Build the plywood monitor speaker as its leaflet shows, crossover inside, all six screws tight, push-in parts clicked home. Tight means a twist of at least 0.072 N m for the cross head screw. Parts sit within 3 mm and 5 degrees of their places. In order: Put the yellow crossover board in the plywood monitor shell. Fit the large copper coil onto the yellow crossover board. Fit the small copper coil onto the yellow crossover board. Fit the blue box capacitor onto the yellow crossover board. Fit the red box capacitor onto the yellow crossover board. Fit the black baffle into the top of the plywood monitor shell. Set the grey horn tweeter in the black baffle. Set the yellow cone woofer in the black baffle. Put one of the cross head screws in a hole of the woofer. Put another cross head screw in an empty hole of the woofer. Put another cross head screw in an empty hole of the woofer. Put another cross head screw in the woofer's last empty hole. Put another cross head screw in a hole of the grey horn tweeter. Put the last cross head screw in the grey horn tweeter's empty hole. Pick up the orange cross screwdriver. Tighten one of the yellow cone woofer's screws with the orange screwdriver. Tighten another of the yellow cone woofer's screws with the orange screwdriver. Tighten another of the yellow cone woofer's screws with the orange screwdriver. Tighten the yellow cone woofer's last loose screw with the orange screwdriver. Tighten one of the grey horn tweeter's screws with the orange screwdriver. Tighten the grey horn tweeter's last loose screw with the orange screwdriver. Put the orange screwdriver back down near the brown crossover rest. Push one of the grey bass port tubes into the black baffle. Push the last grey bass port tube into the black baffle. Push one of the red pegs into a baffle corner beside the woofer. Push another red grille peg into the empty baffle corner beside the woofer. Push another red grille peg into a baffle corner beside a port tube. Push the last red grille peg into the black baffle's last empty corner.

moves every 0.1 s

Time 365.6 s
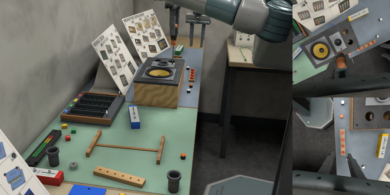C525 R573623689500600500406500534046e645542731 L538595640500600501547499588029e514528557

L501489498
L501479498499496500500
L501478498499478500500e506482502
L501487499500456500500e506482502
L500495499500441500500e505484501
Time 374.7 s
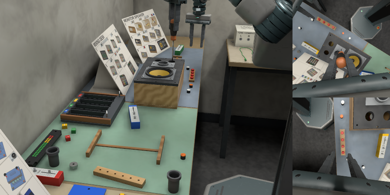C525 R573623689500600500406500534046e645542731 L537589640500600499557499418029e536490561

L501499499501437500500
L501499499500456500500
L501498498500477500500
L500498498
hold
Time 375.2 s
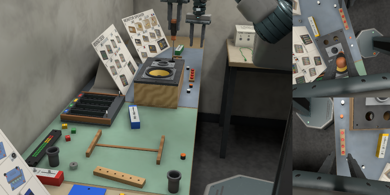C525 R573623689500600500406500534046e645542731 L537589640500600500593500464029e543485563

hold
L501508499e494508504
L502516499e489515505
L502518499e488516506
L501514499e492513505
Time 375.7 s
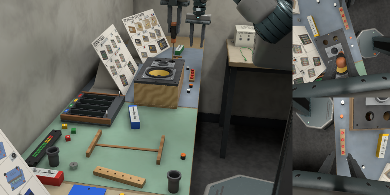C525 R573623689500600500406500534046e645542731 L537593640500600500593500464029e540488564

Le496507503
L500503497500503501500
L501502497500522501500
L500502498500543501500
L499502498500559500500e476524495
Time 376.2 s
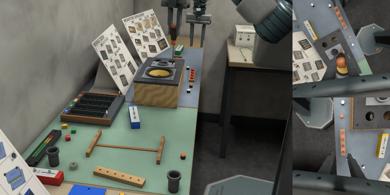C525 R573623689500600500406500534046e645542731 L538595640499600500583501445029e537490563

L499502498499566500500
L499501498500568500500
L500501497500568500500e478527496
L500501497500567500500
L500501498500568500500e483525499
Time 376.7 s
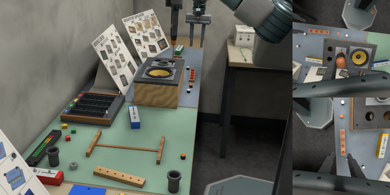C525 R573623689500600500406500534046e645542731 L537595640500600501500501400029e527500559

L500501498499568500500
L500501498499568500500
L500501497500568500500e487525500
L499501497500568500500
L500501497500568500500
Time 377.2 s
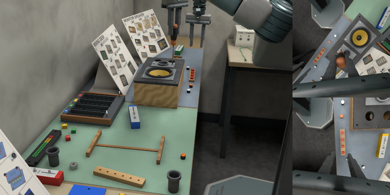C525 R573623689500600500406500534046e645542731 L537595640500600501421501439029e521510557

L500501498499567501500e492522503
L500501498499567501500
L500501498499568501500e494519503
L499501497500568501500
L499501497500568501500e494518502
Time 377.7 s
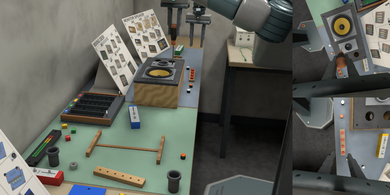C525 R573623689500600500406500534046e645542731 L538595640500600500410500543029e517518557

L499501497500568501500
L499501498499568501500e497516504
L499501498499568501500
L499501498499567501500e498514504
L499501497500567501500
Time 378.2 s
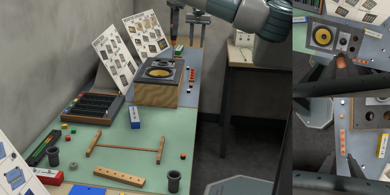C525 R573623689500600500406500534046e645542731 L537595640501600500489500599029e515525557

L499501497500564501500
L499501497500546501500e499509502
hold
hold
L500501498
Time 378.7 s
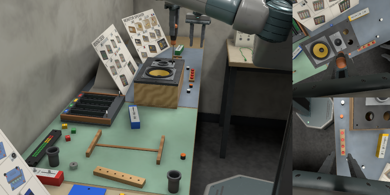C525 R573623689500600500406500534046e645542731 L537595640501600501546499589029e514528557

hold
L500499498
L500489498
L500480498500497501500
L500479498500478501500
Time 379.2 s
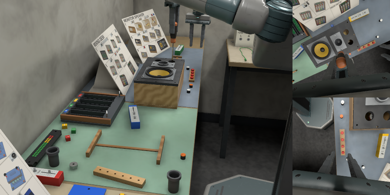C525 R572623689500600500406500534046e645542731 L537592640500600500546500589029e515527557

L501487498500457500500e505485502
L501495498500441500500e505485501
L501498499500435500500e505485500
L500499499500433500500
L501499499500433500500e506486501
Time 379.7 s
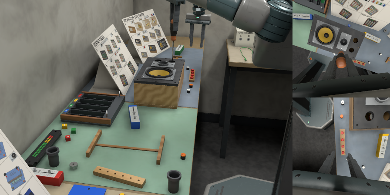C525 R573623689500600500406500534046e645542731 L537590640500600500459500591029e517520557

L500499498500433500500
L501498498500433500500e507483501
L501498498500433500500
L501498498500433500500e508482501
L501499499500433500500
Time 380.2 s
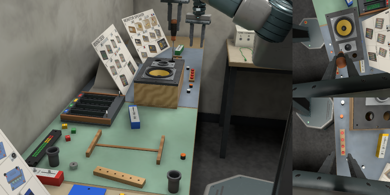C525 R573623689500600500406500534046e645542731 L537590640500600500401500514029e519512557

L500499498500433500500e510482502
L501499499500433500500
L501498498501433500500e512480502
L501498499501433500500
L501498498500433500500e515479504
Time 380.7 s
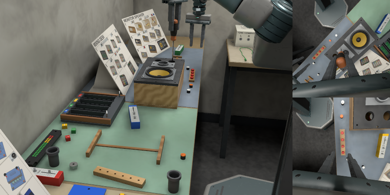C525 R573623689500600500406500534046e645542731 L537590640500600500435500424029e524504557

L501499498500433500500
L500498499500433500500e518478506
L500499499500433500500
L501498498500433500500e521479507
L501499498500433500500
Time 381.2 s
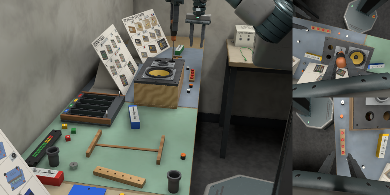C525 R573623689500600500406500534046e645542731 L537590640500600499520499402029e532494559

L501498498500433501500e524479508
L501499499500433501500
L500498499501437501500e526480510
L500499499501456500500
L500498498501477500500
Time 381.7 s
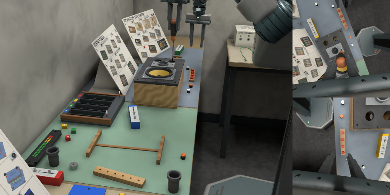C525 R573623689500600500406500534046e645542731 L537589640500600500592500461029e542485563

hold
hold
hold
L502507499e494509504
L502515499e488516505
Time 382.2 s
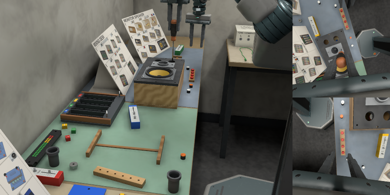C525 R573623689500600500406500534046e645542731 L537591640500600500593500464029e542485563

L502518499e488517506
L501513499e491513505
L500506498
L500502497500503500500
L500501497500522500500
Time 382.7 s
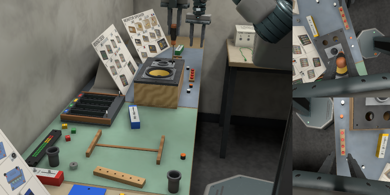C525 R573623689500600500406500534046e645542731 L537595640500600500593500463029e539489563

L500501498500543500500
L500501498499559500500e477524495
L500501498499566500500
L500501497500568500500e478526496
L500501497500568500500
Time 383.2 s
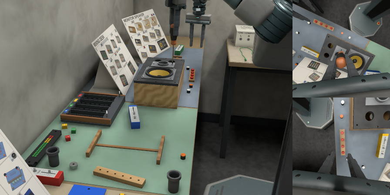C525 R573623689500600500406500534046e645542731 L537595640500600500529500404029e531497560

L500501497500568500500e481526497
L500501498499567500500
L500501498499567500500e484526500
L500501498499568500500
L500501497499568500500e487524500
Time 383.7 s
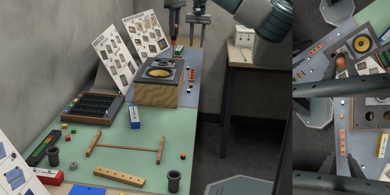C525 R573623689500600500406500534046e645542731 L537595640500600500435500424029e523506558

L500501497500568500500
L500501497499568500500e491522502
L500501497499568500500
L500501497499568501500
L500501497499568501500e493520502
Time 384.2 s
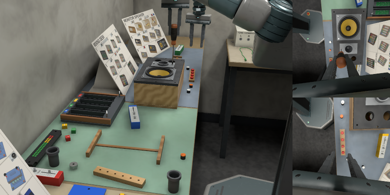C525 R573623689500600500406500534046e645542731 L538595640500600501401500515029e518515557

L499501497499568501500
L499501497499567500500e495517502
L499501497499567501500
L499501497499568501500
L500501497500568501500e497516504
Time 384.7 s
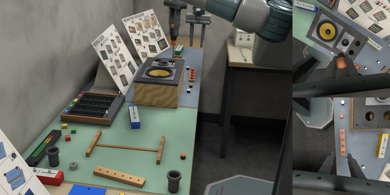C525 R573623689500600500406500534046e645542731 L538595640500600501450500587029e516523557

L499501497500568501500
L499501497500568501500
L500501498499564501500e499512504
L500501498499545501500
L500501498499524501500
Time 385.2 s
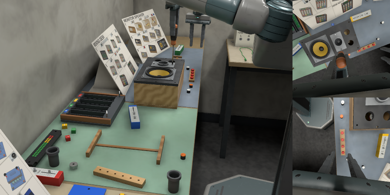C525 R573623689500600500406500534046e645542731 L537595640501600500540499592029e514528557

hold
hold
hold
L500489497
L500479497500497501500
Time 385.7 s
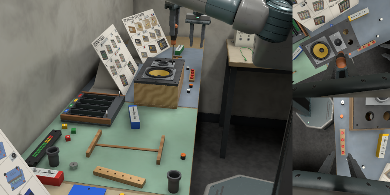C525 R573623689500600500406500534046e645542731 L537594640500600500547500588029e514528557

L500478497500478501500
L501487499500456500500e505486501
L501495499500440500500e505486501
L501498499500435500500e505486501
L500499498500434500500
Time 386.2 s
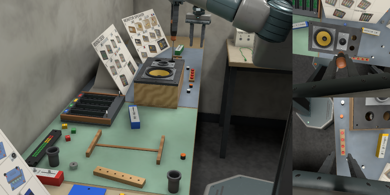C525 R573623689500600500406500534046e645542731 L537590640500600500488500599029e516521557

L501499498500434500500e505486500
L500499498500433500500
L501498499500433500500e508483501
L501499499500433500500
L501498499500433500500e509482501
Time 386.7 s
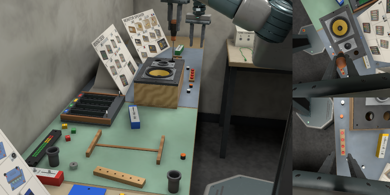C525 R573623689500600500406500534046e645542731 L537590640500600500406500534029e519514557

L501498498500433500500
L500498498500433500500e510481501
L501499498501433500500
L501499499501433500500e512480503
L501499499500433500500
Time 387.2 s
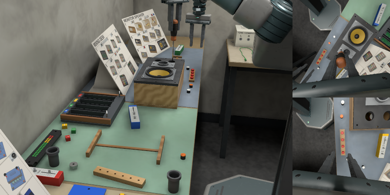C525 R573623689500600500406500534046e645542731 L537590640500600500421500439029e523506557

L501498498500433500500
L501498498500433500500e516480505
L500498498500433500500
L500498498500433500500e520477506
L501499498500433500500
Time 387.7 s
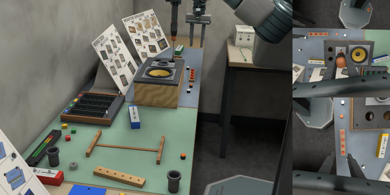C525 R573623689500600500406500534046e645542731 L537590640500600500500500400029e530496559

L501499499500433500500
L501499499500433501500e524479509
L500499499500433501500
L500498498500437501500e527480510
L501498498501455500500
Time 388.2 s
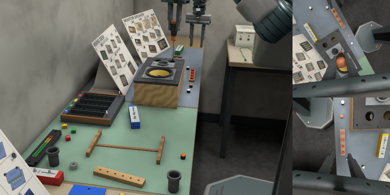C525 R573623689500600500406500534046e645542731 L537590640500600499588499453029e540486562

hold
hold
hold
L500499499
L500500499
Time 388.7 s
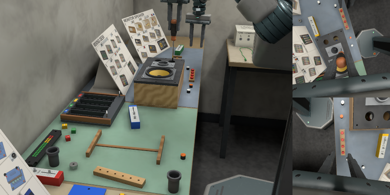C525 R573623689500600500406500534046e645542731 L537590640500600500593500464029e543484563

L501508500e494510505
L501515500e488516505
L501517500500499500500e488517506
L500513499e491513505
L500507498e496507503
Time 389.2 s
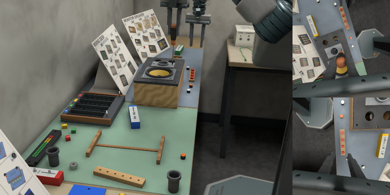C525 R573623689500600500406500534046e645542731 L537595640501600500593499464029e539489564

L500503497500504501500e496506502
L501501497500523501500e490510499
L500501498500544501500
L499501498500559500500e477524495
L499501498500565500500
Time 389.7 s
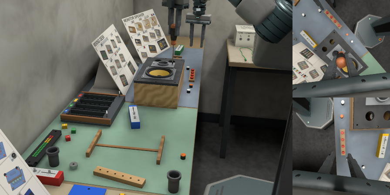C525 R573623689500600500406500534046e645542731 L537595640500600500564500424029e534493562

L499501498500567500500e477527495
L500501498500568500500
L500501498500568500500e481526498
L500501498500568500500
L499501498500568500500
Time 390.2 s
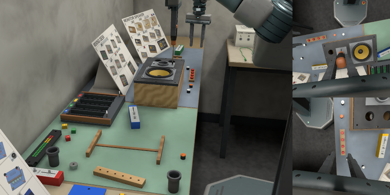C525 R573623689500600500406500534046e645542731 L537595640500600500470500405029e526503559

L500501498500568500500e486525500
L499501497500568500500
L500501497500568501500
L500501497500568501500e490522502
L500501498499568501500
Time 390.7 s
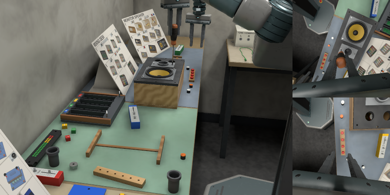C525 R573623689500600500406500534046e645542731 L537595640500600501403501475029e520512557

L499501498499567501500e494519504
L499501498499567501500
L499501497500568501500e494519502
L499501497500568501500
L499501497500568501500e495517502
